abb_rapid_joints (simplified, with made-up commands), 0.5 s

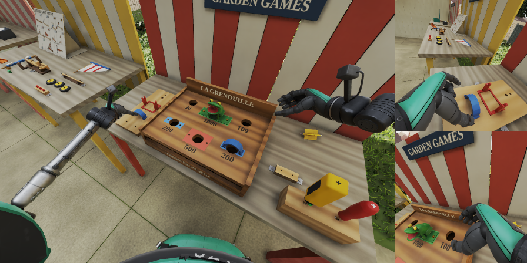R joints 70 77 -77 117 55 -28 91, 539 -204 1002, 24 70 -67, 95 -32 0, 52, tips 15 14 124, 21 81 125, 4 80 125, -12 81 122, -27 83 109. L joints 15 43 -12 90 7 -47 106, 609 419 856, 66 -29 -70, -40 -92 0, 57, tips 15 2 124, 15 -96 125, 6 -43 74, -10 -40 66, -21 -40 60. Torso joints 282. Base. Head 8 45. Camera 117 11 1333, 64 10 -76, 14 -99 -1
T_ROB_R: MoveAbsJ [70.1,77.3,-76.8,116.7,55.3,-28.1,91.3], v10, fine, tool0;
T_ROB_R: g_MoveTo 51.8;
T_ROB_R: Set_thumb [15.3,13.6,124.1];
T_ROB_R: Set_index [20.9,80.5,125.2];
T_ROB_R: Set_middle [3.8,80.3,124.9];
T_ROB_R: Set_ring [-12.5,81.0,121.9];
T_ROB_R: Set_little [-27.5,82.6,109.5];
T_ROB_L: MoveAbsJ [15.0,42.7,-12.1,90.1,6.8,-46.7,106.1], v10, fine, tool0;
T_ROB_L: g_MoveTo 57.2;
T_ROB_L: Set_thumb [15.1,2.5,124.4];
T_ROB_L: Set_index [15.3,-95.9,125.3];
T_ROB_L: Set_middle [6.1,-43.4,74.3];
T_ROB_L: Set_ring [-9.8,-40.2,65.8];
T_ROB_L: Set_little [-21.0,-39.5,59.5];
Set_torso [282.2];
Set_base [0.0,0.0,0.0];
Set_head [8.0,44.6];

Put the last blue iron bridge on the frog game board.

T_ROB_R: MoveAbsJ [70.1,77.4,-76.8,116.8,55.2,-28.2,91.4], v10, fine, tool0;
T_ROB_R: g_MoveTo 52.0;
T_ROB_R: Set_thumb [15.4,13.3,124.1];
T_ROB_R: Set_index [20.9,80.7,125.2];
T_ROB_R: Set_middle [3.7,80.3,124.9];
T_ROB_R: Set_ring [-12.5,81.3,121.8];
T_ROB_R: Set_little [-27.4,83.0,109.6];
T_ROB_L: MoveAbsJ [22.2,34.5,-15.9,75.8,0.4,-39.9,105.8], v150, fine, tool0;
T_ROB_L: g_MoveTo 57.0;
T_ROB_L: Set_index [15.4,-96.1,125.3];
T_ROB_L: Set_middle [6.1,-43.4,74.4];
T_ROB_L: Set_ring [-9.9,-40.1,65.3];
T_ROB_L: Set_little [-20.7,-39.5,59.5];
Set_base [0.0,0.1,0.0];
Set_head [8.0,44.4];
